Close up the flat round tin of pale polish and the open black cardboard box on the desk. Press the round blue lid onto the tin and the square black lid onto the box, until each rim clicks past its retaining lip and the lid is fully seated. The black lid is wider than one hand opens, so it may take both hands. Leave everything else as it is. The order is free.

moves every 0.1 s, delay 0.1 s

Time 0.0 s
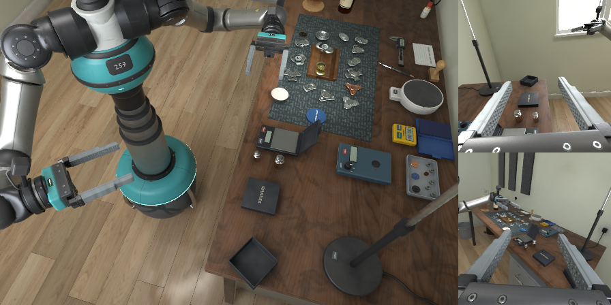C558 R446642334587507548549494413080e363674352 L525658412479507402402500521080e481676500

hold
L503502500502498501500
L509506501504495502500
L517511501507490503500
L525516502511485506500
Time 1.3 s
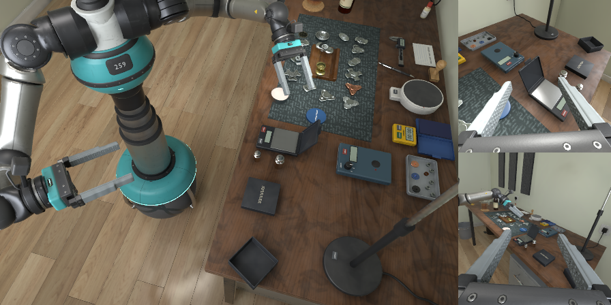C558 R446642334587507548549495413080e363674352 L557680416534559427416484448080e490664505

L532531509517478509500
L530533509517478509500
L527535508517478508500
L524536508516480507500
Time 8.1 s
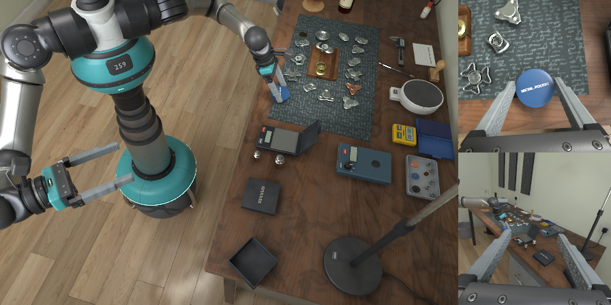C558 R446642334587507548549494413080e363674352 L548712445546588488474500403067e482665508

L499508500
L499511500
L499510500
hold
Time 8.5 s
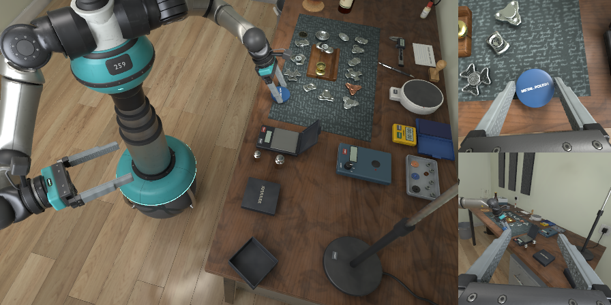C558 R446642334587507548549494413080e363674352 L548712445547587488474501403067e482665508

hold
hold
hold
hold
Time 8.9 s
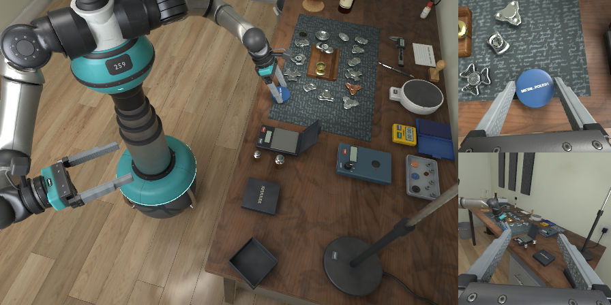C558 R446642334587507548549494413080e363674352 L548712445547587488474501403067e482665508

hold
hold
hold
hold
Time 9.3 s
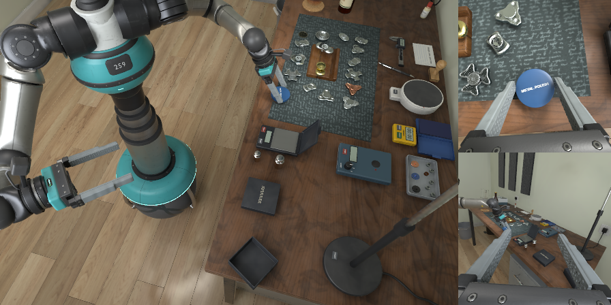C558 R446642334587507548549494413080e363674352 L548712445547587488474501403067e482665508

hold
hold
hold
hold
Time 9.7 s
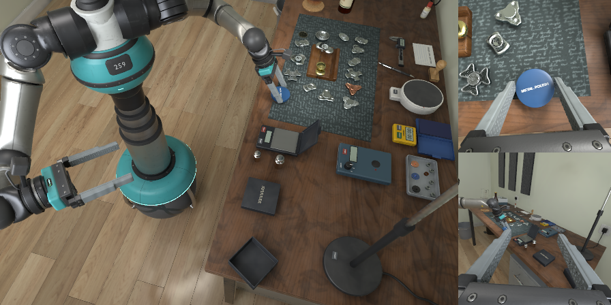C558 R446642334587507548549494413080e363674352 L548712445547587488474501403067e482665508

L499505500
L499501500500500503513
L500501499
hold
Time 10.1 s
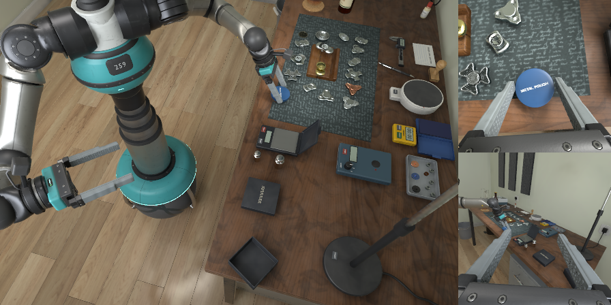C558 R446642334587507548549495413080e363674352 L548712445545588488474500403078e483665508

hold
R501501500500500500460 L500498500
R507505500500501502460 L498492501
R515510499500503504460 L496483500500500500460
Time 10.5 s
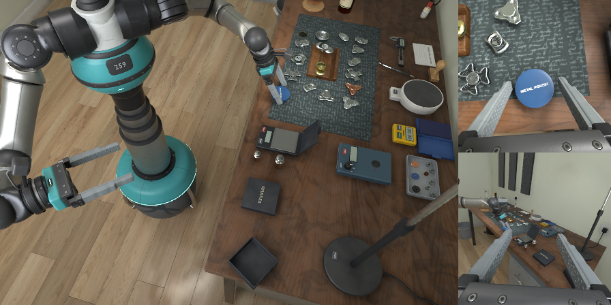C558 R447643334587508548548495413069e363674352 L548711445545588488474500403080e483665508

R525517499501505506460 L495472497499500499460e502500499
R534523498501507508460 L494464490498501499460e509498497
R541528498501508510460 L492468474497502500460
R544530497501509511460 L490477458496502500460
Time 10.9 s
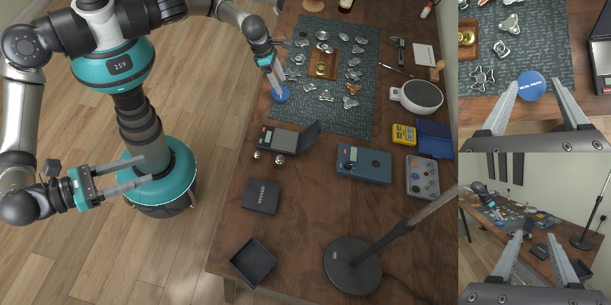C558 R461652334590518540540501409033e368675352 L545698440546588485473497404048e487664506

R545531497501510511500 L490487450496502500460
R545532497501510512500 L489493446496503499460
R544532497501510512500 L489498446496503499500
R543530497501510511500 L488500447495503500500
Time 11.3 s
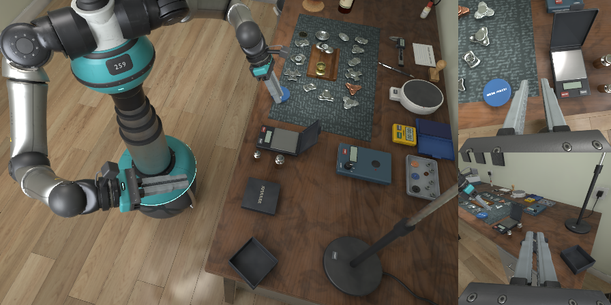C558 R480665332590533528527509404000e377675350 L540694417546586478469493405012e506661495

R537526498501509509500 L490500455496502500500e537477472
R531522498501507508500 L492500462497502500500
R527519498501506507500 L492500467497502501500
R525519498501506507500 L493501468496502501500e513502473
